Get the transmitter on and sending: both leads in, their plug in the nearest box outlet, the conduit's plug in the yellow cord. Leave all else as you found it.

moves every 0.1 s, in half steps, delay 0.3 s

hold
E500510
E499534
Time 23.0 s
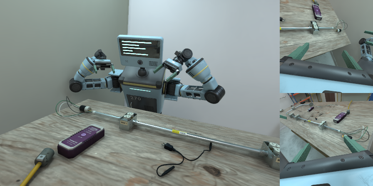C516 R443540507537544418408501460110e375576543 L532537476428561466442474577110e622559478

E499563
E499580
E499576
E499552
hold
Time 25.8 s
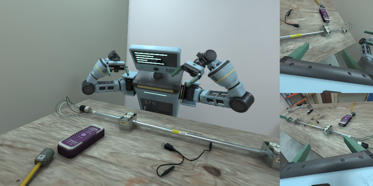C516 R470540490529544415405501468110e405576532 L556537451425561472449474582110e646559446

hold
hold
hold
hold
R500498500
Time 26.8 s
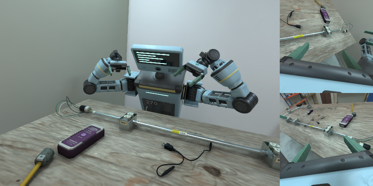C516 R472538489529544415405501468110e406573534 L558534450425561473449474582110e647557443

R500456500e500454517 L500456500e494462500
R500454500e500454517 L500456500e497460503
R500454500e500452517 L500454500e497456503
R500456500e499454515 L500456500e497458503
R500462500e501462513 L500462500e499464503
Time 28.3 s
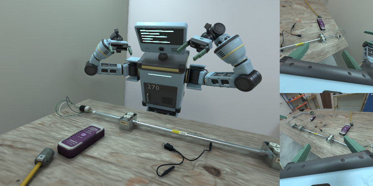C516 R471506489529544415405501468110e406539548 L558502450425560473449474582110e644528446

hold
hold
B503500500
L500500500 B513500500
B527501501
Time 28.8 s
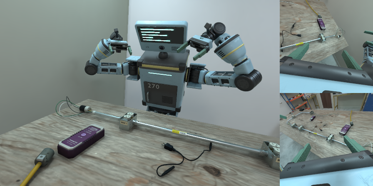C516 R471506489529544415405501468110e406539548 L557502449425561473449474582110e644528446

B542502502
B552503502
B558503502
B558503502
B554502502
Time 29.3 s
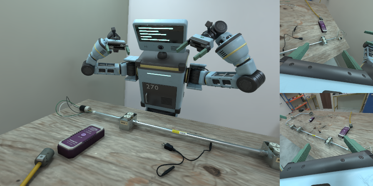C516 R467506473529544415405501468110e401539532 L553502434425561472449474582110e640528431

B546502502
B534502502
B519501501
hold
hold
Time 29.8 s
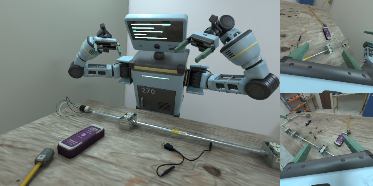C516 R458506445530545416406501467110e392539505 L545503407426561472448474581110e632528406

hold
hold
hold
hold
hold
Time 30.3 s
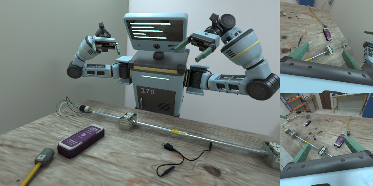C516 R458506446530544415406501467110e392539504 L545502407426561472448474581110e632528405

hold
hold
hold
R496514484506504500494 L505512496493508492460
R493532464516506496500 L512526491486518484460
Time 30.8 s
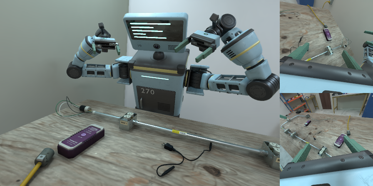C516 R458506445530544416406501467110e392539504 L545502407426561472448474581110e632528404

R491550441524510495500 L518544485478530474460
R487562426530516495500 L523556483473538467460
R486568422533518496500 L527560481470544464460
R484570423533520496500 L529560481472548464470e519518510
R483568421531520497500 L527562481472550466500e525510516
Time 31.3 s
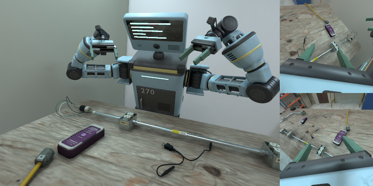C516 R456516434525557422404509475104e394541497 L548511404432569477463495593060e633532405

R483568421532522499500 L527560481475550467500e522512513
R486568422532522499500 L527560481477552468500e525510514
R486566422530524500500e526496450 L527560481478554470500e519508512
R484566423530524500500e526486454 L527560481481556471500e518506513
R482564423529524502500e532488450 L529558481483558472500e517504511
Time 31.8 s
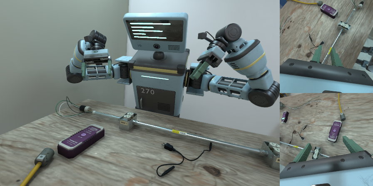C516 R452534412514578439401516498104e400543482 L556528399447584486512523596030e639536408

R482566423527524503500e539492443 L529558481484558474500e516502513
R484566423527526503500e539482445 L529558481486558475500e511502511
R484564423527526505500e549478441 L527558481488560474500e505506502
R484560423526526505500 L527558481491562476500e503500503
R486562428524524506500 L527558481494562479500e503502503
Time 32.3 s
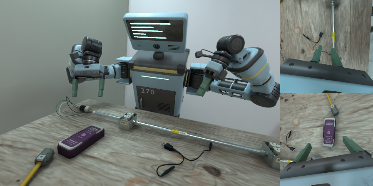C516 R448553391502592461404512524104e409540468 L564544394465594496565527571030e643538411

R488564438519522506500 L530556483497562480500e503498503
R490564457510514505500 L530558483499562481500e500502500
R493560475503506503500 L527554481502562482500e497500497
R493550488 L525556482504564483500e497494497
R495534493 L528556483505564485500e494496496
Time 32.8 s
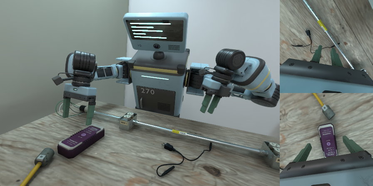C516 R444570374491598481410501544104e424539454 L572560389485599507597513521030e644538412

R499518498 L527556486506556487500e494506496
R502508499 L521558488507544491500e494508496
L513560495506530493500e500504500
L509560501503516497500e503508503
L503546503
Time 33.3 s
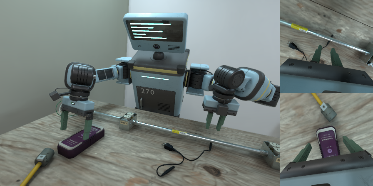C516 R443578372490598481410500544104e425543453 L578575385504599516595501469030e643539411

L502532506
L501516504
L501508502
hold
hold
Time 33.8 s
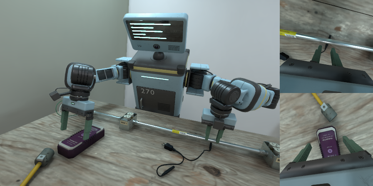C516 R443578372491598481410500544104e425543453 L580586386507598517593500463030e644541412

hold
R495510498502500499492 L500508500500500500491
R492522496501502497500 L500516500
R493534494 L503528501
R493540492 L503534503
R495542493 L501530504
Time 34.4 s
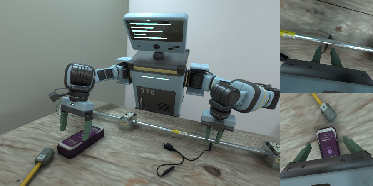C516 R442580372491598481411501545096e425544453 L580588386506598517593500463021e644542412

R495538493 L501522504
R498530494 L501514502
R499522496 L501510502
R499510498
L500502500
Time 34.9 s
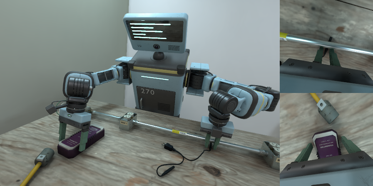C516 R441590370492598481411501545096e426549453 L580595387507598516593500463021e645544413

hold
R500500500500500500460 L500502500500500500479
R500500500502500499460
R500500500502500499460
hold
hold
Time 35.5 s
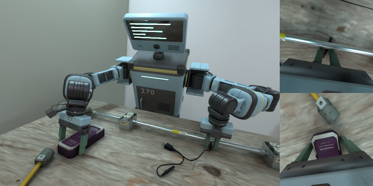C516 R441592370492598481411501545096e426549453 L580596387507598516593500463009e645544413

hold
R499500498498500501460
R500500500500500500460
R500500500500500500490
R500500500498500501490
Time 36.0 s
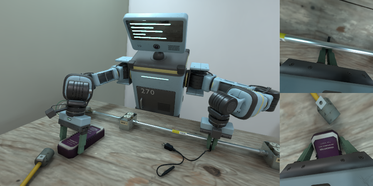C516 R441592370492598482411501545078e426549453 L580596387507598516593500463008e645544413

R500500500500500500490
hold
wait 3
L497502491
L490500480
L485498465
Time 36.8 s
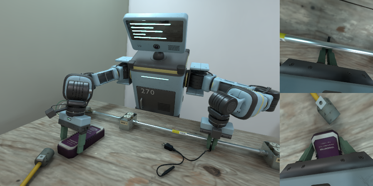C516 R441592370492598482411501545078e426549453 L580596387507598516593500463008e645544413

L483496455
L483486455
L484474463
L486456480497496499500
L482444496497488499500e488474492
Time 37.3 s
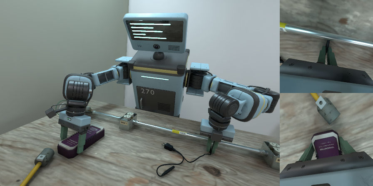C516 R441592370492598482411501545078e426549453 L577595379507598517593500463008e639544408

L459454511498468501500
L432474517496448501500
R500502500500500500500 L414490521496432501500
L406496522499424503500
L402498524501422504500
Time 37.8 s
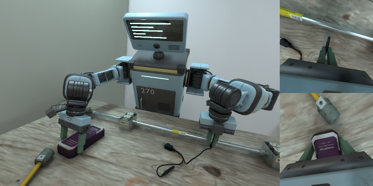C516 R441592370492598482411501545078e426549453 L569584377504599516598499479008e633540404

L400498524501422504500
L402498524501422504500e447496479
L401498522504420505500
L401498522507422506500
L402498524508422505500
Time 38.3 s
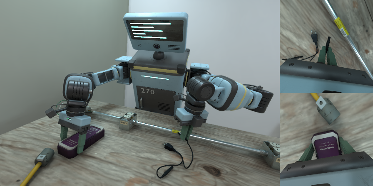C516 R441592369492598482411501545078e426549453 L543583383492599513588501547008e619541398

L402498524510422505500
L404498523513424506500
L407500524515426507500
L409502530515428507500
L416502531515434507500e442500498
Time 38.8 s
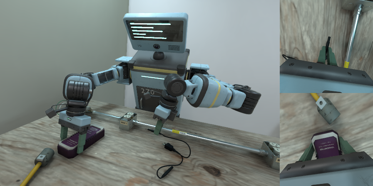C516 R441592369492598481411501545078e426549453 L517582389480598510535498594008e601542394

L420504536515438507500
L427504538515442507500
L431508543517444506500
L433508544517448506500
L433510544517450504500
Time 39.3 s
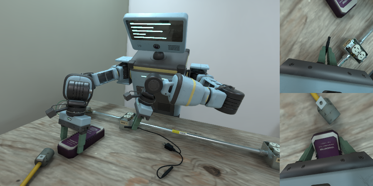C516 R441592369491598481411501545078e426549453 L493583398469595507474484595008e586543394

L435510543517450506500
L437510543517452506500
L444514538517458506500
L449518534515464505500
L456524531512470504500
